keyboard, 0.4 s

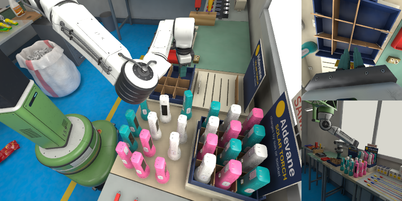R 95 554 606, 0 100 -1, -8 1 100, 16. Base. Camera 630, -8 78 62, 99 11 0

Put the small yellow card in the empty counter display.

> d34 r3 s3 q29
